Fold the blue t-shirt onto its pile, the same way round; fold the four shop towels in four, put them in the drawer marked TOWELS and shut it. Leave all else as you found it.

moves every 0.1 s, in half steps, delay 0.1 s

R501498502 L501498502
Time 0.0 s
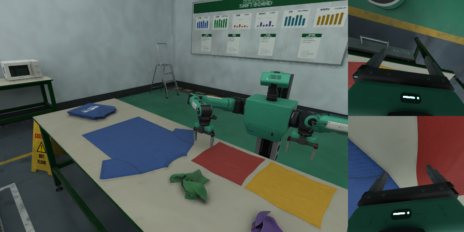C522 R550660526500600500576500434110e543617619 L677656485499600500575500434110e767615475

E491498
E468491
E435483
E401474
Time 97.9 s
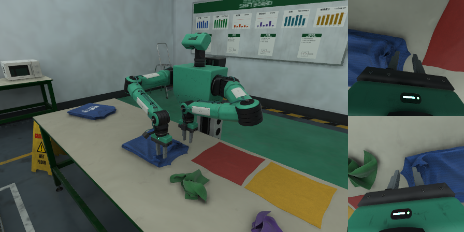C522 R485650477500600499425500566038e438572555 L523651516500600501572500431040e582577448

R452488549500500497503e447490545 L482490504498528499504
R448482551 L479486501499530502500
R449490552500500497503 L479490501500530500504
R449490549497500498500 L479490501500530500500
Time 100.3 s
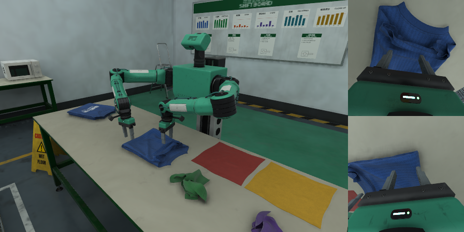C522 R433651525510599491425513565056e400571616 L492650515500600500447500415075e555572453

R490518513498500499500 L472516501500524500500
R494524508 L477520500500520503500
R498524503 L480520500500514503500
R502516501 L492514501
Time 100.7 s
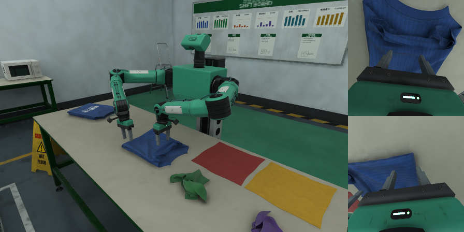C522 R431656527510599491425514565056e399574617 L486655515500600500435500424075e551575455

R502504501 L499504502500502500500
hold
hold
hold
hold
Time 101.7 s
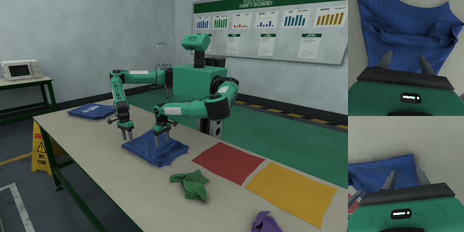C522 R431656527510599491425514565056e399574617 L486655515500600500434500425075e551575455

R499506502 L503506500500500500505
R500512503 L504512498e497504500
R500516503 L505514496500500500503e500504500
R499518502 L504516498
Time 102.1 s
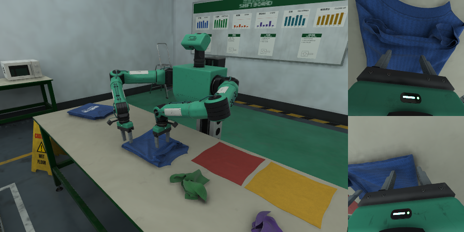C522 R431660527510599491425514565059e399575617 L486658514500600500434500425083e551575455

R498520503 L504518498500500500503
R498516503 L502514497
R499516504500500500503 L505514496499500502503
R498514503 L505514496
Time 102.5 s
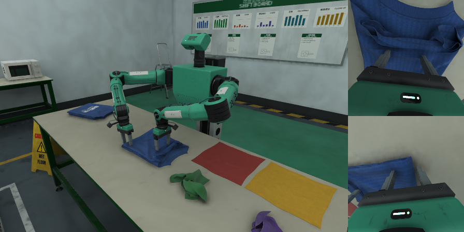C522 R430663527511599491425514565061e400577617 L487661513500600500434500425089e551578455

R498514503 L504514498
R500512503 L502510497
R502508501 L501506498
R502502501 L503504500
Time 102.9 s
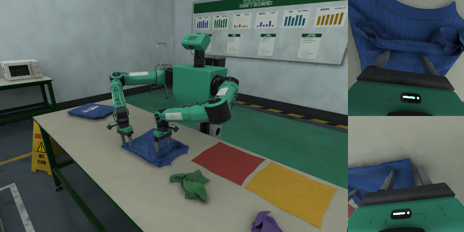C522 R429666528511599491425514565062e400579617 L487664513500600500434500425089e552579455

hold
hold
L502498501
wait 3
L505500496
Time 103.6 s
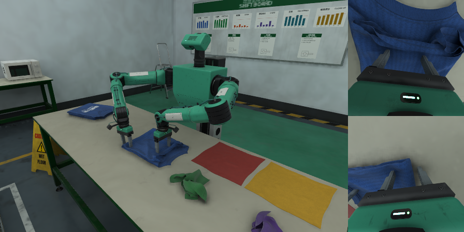C522 R429666528511599491425514565062e400579617 L487664513500600500434500425089e552579455

L511500493
L517500488
L521500483
L522500482
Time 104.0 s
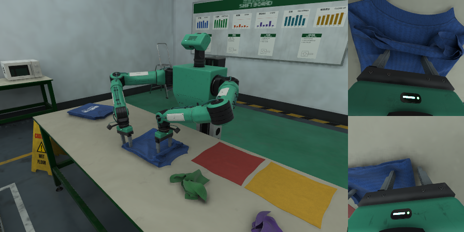C522 R429666528511599491425514565062e400579617 L491664510500600500434500425089e556579453

L523500480
L525500481
L526500480e530490491
L524500478e529492492
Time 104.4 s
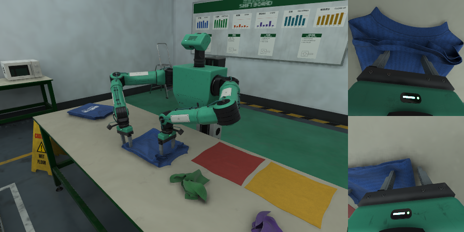C522 R429666528511599491425514565062e400579617 L495665506500600500434500425089e562578451

L524500478
L526500480
L526498480
L522498482
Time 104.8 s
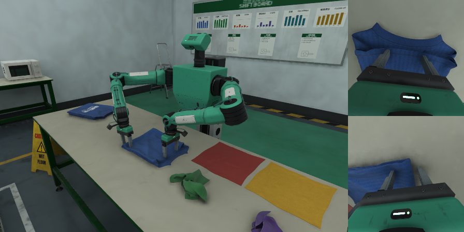C522 R429666528511599491425514565062e400579617 L500665501500600500434500425089e569578450

L519500485
L518500486
L514498488
L512492491
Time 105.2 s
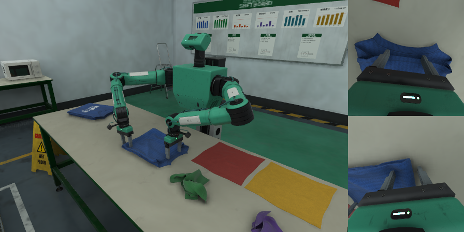C522 R429666528511599491425514565062e400579617 L504665498500600500434500425089e575578449

L511486493
L509478495
L511472496
L508468496
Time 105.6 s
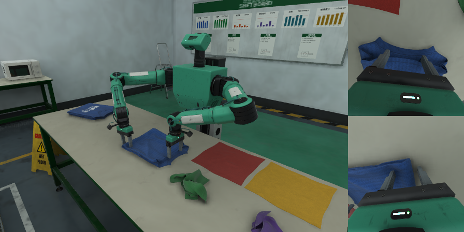C522 R429666528511599491425514565062e400579617 L506660497500600500434500425089e578575448

L507470498
L504476501e502484501
L503482500e499486502
L502490501
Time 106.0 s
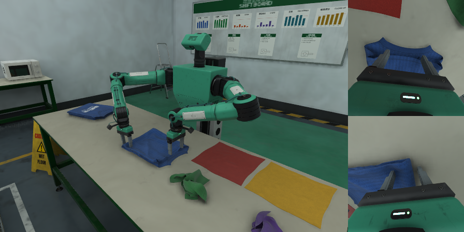C522 R429666528511599491425514565062e400579617 L507655496500600500434500425089e580572448

hold
hold
hold
L498494509500492500500
L496488518500484500497
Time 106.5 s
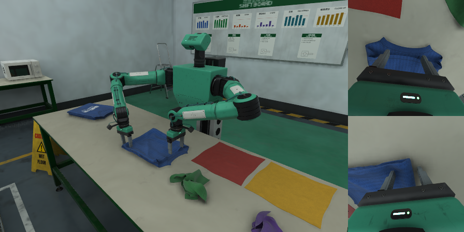C522 R429666528511599491425514565062e400579617 L507655497500600500436500423089e580572448

L493484528500476500500
L490480535500470500497
L485478542500466500500
L484480543500466500500
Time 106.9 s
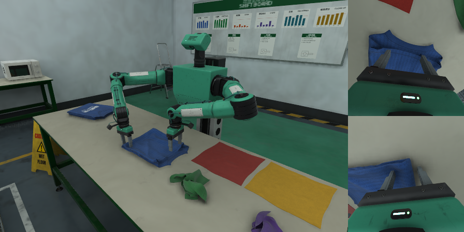C522 R429666528511599491425514565062e400579617 L505652502500600500450500413085e574571449

L483484545500466500500
L482486546500466500496e453496509
L480488545500466500500e446494514
L477490546500466500500
